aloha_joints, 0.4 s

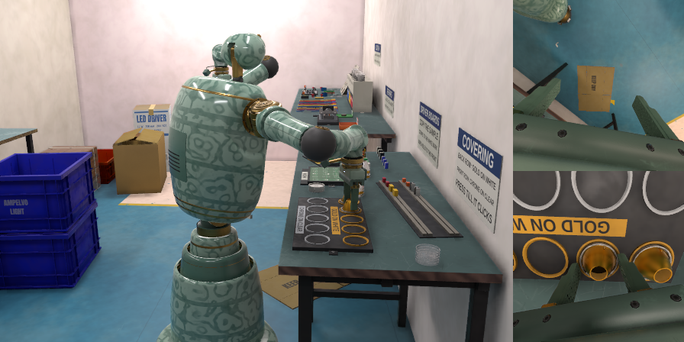R joints 117 100 -117 138 -132 100 -152, 315 -395 39, -1 0 -100, 33 94 0, 57. L joints 125 1 73 109 23 120 24, 289 544 272, 0 0 -100, 0 100 0, 110. Torso joints 230. Base. Camera -652 -1616 564, 44 86 -26, 89 -46 -2
[2.186, 0.016, 1.281, 1.904, 0.398, 2.087, 0.426, 1.00, 2.043, 1.738, -2.043, 2.405, -2.304, 1.752, -2.657, 0.52, 0.230, 0.000, 0.000, 0.000]

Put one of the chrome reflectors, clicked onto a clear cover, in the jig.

[2.186, 0.016, 1.281, 1.904, 0.398, 2.087, 0.426, 1.00, 2.053, 1.743, -2.000, 2.411, -2.290, 1.805, -2.684, 0.52, 0.230, 0.000, 0.000, 0.000]
